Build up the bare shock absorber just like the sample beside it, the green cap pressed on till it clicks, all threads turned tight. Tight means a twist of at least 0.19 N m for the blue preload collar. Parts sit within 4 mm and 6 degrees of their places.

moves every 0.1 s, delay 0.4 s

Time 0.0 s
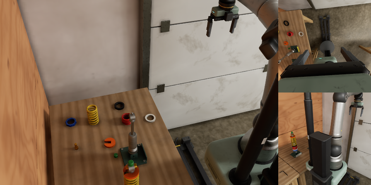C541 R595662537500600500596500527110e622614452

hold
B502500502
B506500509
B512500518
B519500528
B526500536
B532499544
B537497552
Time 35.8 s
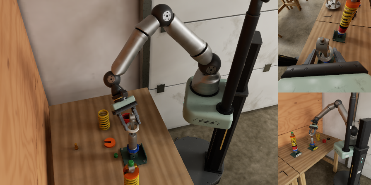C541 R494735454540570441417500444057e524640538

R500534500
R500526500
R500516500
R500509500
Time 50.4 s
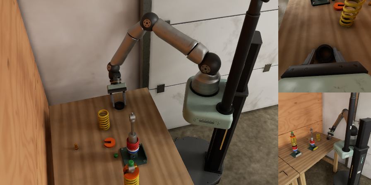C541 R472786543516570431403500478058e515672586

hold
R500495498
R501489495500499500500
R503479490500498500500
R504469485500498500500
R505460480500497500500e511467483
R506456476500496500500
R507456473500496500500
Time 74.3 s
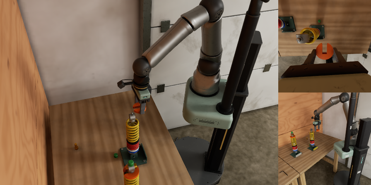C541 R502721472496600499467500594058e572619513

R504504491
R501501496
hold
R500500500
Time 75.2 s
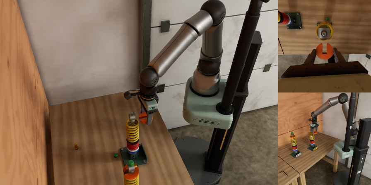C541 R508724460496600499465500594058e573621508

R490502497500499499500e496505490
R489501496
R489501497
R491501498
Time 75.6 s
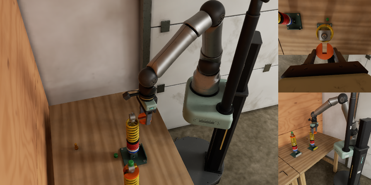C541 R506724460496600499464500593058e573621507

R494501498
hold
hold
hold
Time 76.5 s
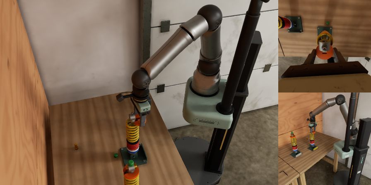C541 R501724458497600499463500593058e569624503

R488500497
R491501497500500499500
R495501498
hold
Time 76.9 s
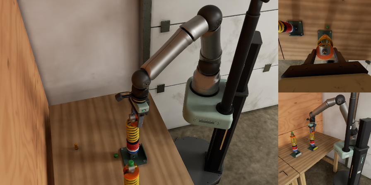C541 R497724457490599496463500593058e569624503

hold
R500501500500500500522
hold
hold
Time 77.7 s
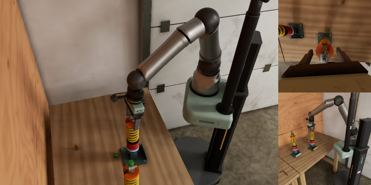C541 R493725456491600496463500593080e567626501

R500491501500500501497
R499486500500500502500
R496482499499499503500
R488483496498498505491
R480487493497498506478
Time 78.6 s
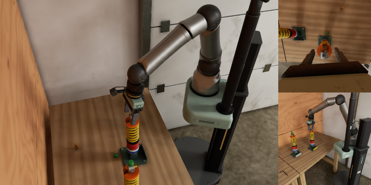C541 R489716455485599494461500592056e568624503

R459527500495499511500
R462530504495500511500
R463533507495502511500
R464535511495503510500
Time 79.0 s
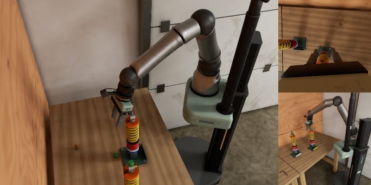C541 R473721452472595486457500590040e563627500

R466537512495504510500
R466538513495504510500
R467538513496504510500
R467537513496504511500
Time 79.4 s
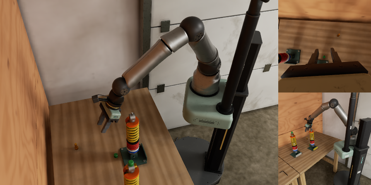C541 R456734454457588480458500591040e552633497

R467537513496504511500
R467537513496504510500
R470534511496503509500
R474530510497503508500e470529512
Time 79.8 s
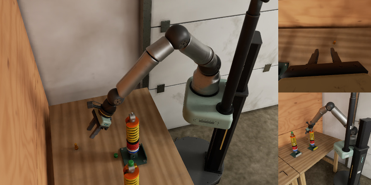C541 R441751459443579478464499593040e539642497

R479524509497503507500e476526509
R484519507498502506500
R489513504499501504500
R493507502
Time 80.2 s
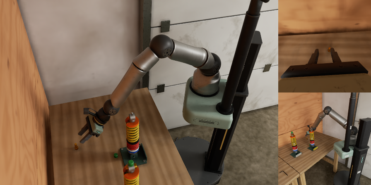C541 R427766465431569478469500595040e524655500

R497503501499500501500
hold
hold
hold
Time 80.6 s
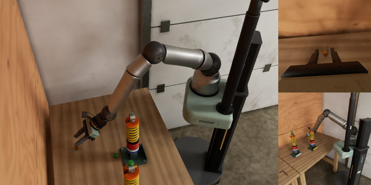C541 R421773467426563478472500596040e516665502

R500503500
R500507500
R500513500
R500517500
R500517500
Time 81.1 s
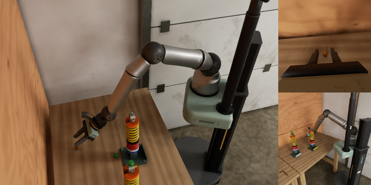C541 R420774467425562478471500596040e515666503

R500514500
R500509500
R500506500500500500460
hold
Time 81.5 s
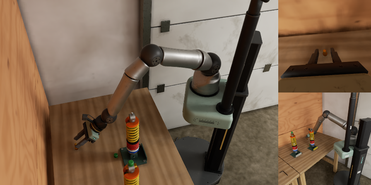C541 R420779467425563478471500596040e513669503

R500499500
hold
hold
hold
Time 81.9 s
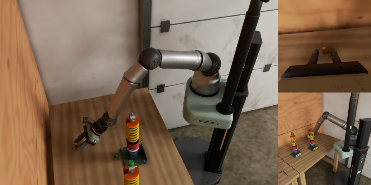C541 R420783467425563478471500596035e512673502

hold
hold
hold
R500498500501500499500
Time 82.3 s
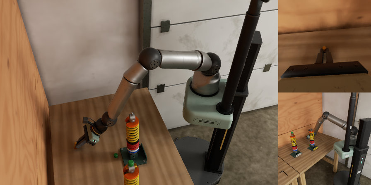C541 R420783467425563478471500596009e512673502

R500496500501499498500
R501494500501497496500
R503492501502496494500
R507490502503496492500
R512489503504497489500
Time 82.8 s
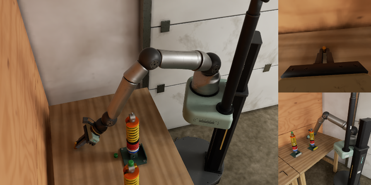C541 R420783467426563478471500596011e512672502

R518491506505497486500
R523493506506497485500
R526495508506498484500
R528496508507499484500
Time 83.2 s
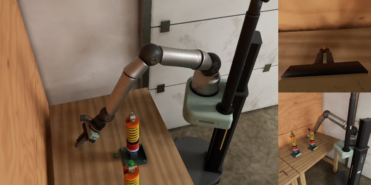C541 R422779468432570476466500594011e513668505

R529496509507499484500
R529496508507498483500
R528498509507498483500
R527499509507499484500
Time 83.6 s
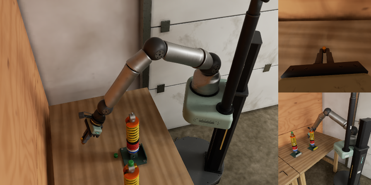C541 R431776470451585480463500593011e518660504

R528500508507499484500
R528501508508499483500
R528503508508499483500
R529504508507499484500
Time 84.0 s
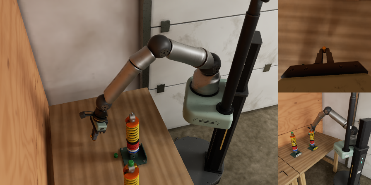C541 R444775474474596489460500592011e522656502

R528504509507500484500
R528505509508500484500
R528507508508500483500
R528506508507500483500
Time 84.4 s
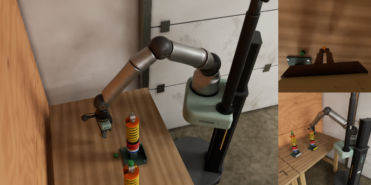C541 R457775478498600500459500591011e522657500

R529507509507500484500
R529507509507500484500
R529507508508499484500
R528507509508499484500e495520491
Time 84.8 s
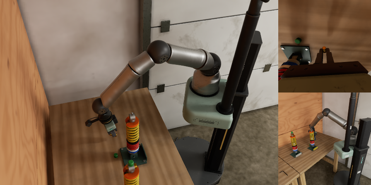C541 R469777481523597511459500591011e521662498

R525508508507500485500
R521509506506500487500
R514509505504500490500
R509509503503500493500
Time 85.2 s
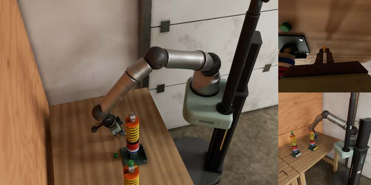C541 R482780485545587521458500591011e518668496

R503507501502500495500
R501505500
hold
hold
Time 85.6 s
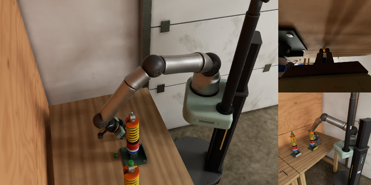C541 R491784488561574528458500591011e515677493

R500500500500500500500
hold
hold
hold
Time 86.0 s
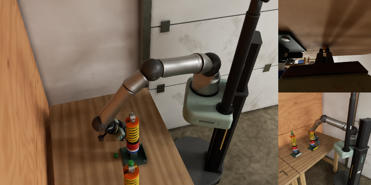C541 R492786488565570530458500591011e514681493

R500500500500500500523
hold
hold
hold
hold
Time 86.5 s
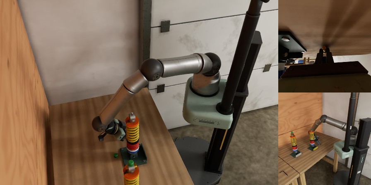C541 R492786488565570530458500591011e514681493

hold
R501501500499500502500
R502502501498500505500
R503501501497500508500
R503500501495500511503
R504499502493500514500
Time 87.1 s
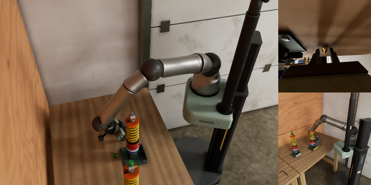C541 R492786488565570530458500591034e514681493

R505498503493500515500
R506498503492500516500
R506499502492500517500
R506498502493500516500
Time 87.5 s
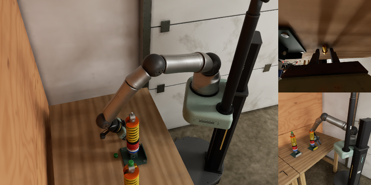C541 R493786489556578526458500591037e517673493

R504498502494500513503
R503499502495500511500
R503499502496500509500
R502499501497500506500
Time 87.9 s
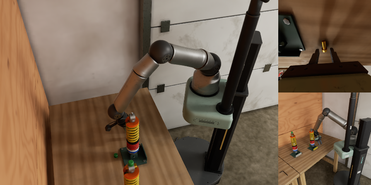C541 R496786490535592516458500591037e524658496

R501499501498500503500
hold
hold
hold
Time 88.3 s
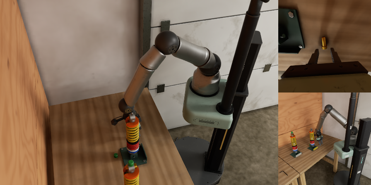C541 R497785491519598509458500591040e530649499

R499501499
R498502499
R497503499
R497503499
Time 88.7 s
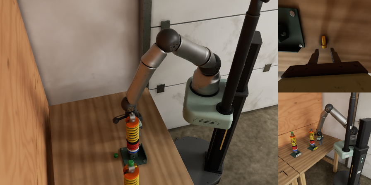C541 R498785491516598507458500591040e530648500

R497504499
R497504499
R498503499
R500502499
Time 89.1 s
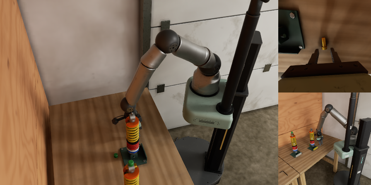C541 R497786491516598507458500591040e530649500

R501502500
R500502500500500500460
R500500500
R500499500
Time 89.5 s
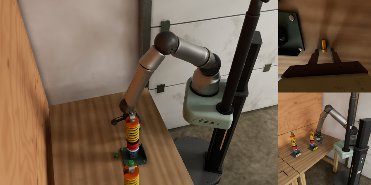C541 R496787490516598507458500591040e528650499

hold
hold
hold
hold
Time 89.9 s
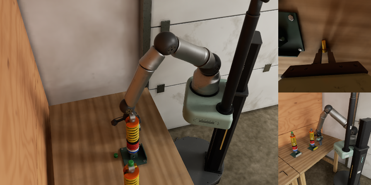C541 R496788490516598507458500591018e528651499

R500494499
R501486498500501501500
R502474497
R502463495500502501500
R503454494499502502500
R505448492499502502500
R506446492499503502500
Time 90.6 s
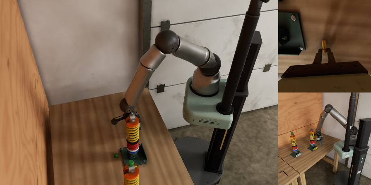C541 R496785490515599507459500591018e530649500

R507446492499503502500e536472513
R507446492499503502500
R508447491499503503500
R508449490500503503500
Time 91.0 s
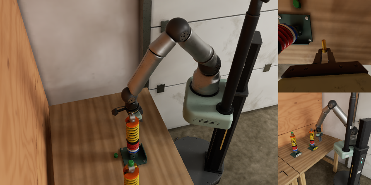C541 R497765487513599505461500592018e542636504

R509453487500503502500
R510460480499502502500
R511467476499502502500
R510475472500502501500
